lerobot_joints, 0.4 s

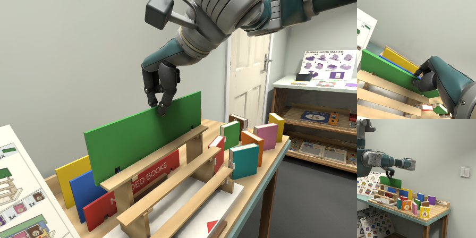R joints 82 17 -93 118 34 -103 102, 487 69 262, 20 -3 -98, 97 -10 20, 0, tips 16 38 124, 17 54 126, 6 45 62, -10 43 55, -22 42 50. Torso joints 788. Base. Camera 219 344 373, 59 -74 -34, -79 -61 -5
{"j1.pos": 82.0, "j2.pos": 16.9, "j3.pos": -92.9, "j4.pos": 118.5, "j5.pos": 33.7, "j6.pos": -103.1, "j7.pos": 102.2, "grip.pos": 0, "thumb_x.pos": 16.4, "thumb_y.pos": 38.4, "thumb_z.pos": 123.8, "index_x.pos": 17.4, "index_y.pos": 54.3, "index_z.pos": 125.8, "middle_x.pos": 6.3, "middle_y.pos": 44.8, "middle_z.pos": 62.4, "ring_x.pos": -10.0, "ring_y.pos": 43.3, "ring_z.pos": 55.5, "little_x.pos": -22.0, "little_y.pos": 42.2, "little_z.pos": 50.5, "t1.pos": 788.1, "forward.pos": 0.0, "left.pos": 0.0, "turn_left.pos": 0.0}

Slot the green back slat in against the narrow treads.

{"j1.pos": 81.9, "j2.pos": 16.9, "j3.pos": -94.5, "j4.pos": 118.0, "j5.pos": 33.0, "j6.pos": -101.9, "j7.pos": 103.1, "grip.pos": 0, "thumb_x.pos": 17.5, "thumb_y.pos": 48.8, "thumb_z.pos": 120.6, "index_x.pos": 18.4, "index_y.pos": 42.6, "index_z.pos": 121.0, "middle_x.pos": 6.3, "middle_y.pos": 44.8, "middle_z.pos": 62.3, "ring_x.pos": -10.3, "ring_y.pos": 42.7, "ring_z.pos": 55.6, "little_x.pos": -21.4, "little_y.pos": 41.6, "little_z.pos": 50.9, "t1.pos": 787.7, "forward.pos": 0.0, "left.pos": -0.2, "turn_left.pos": 0.0}
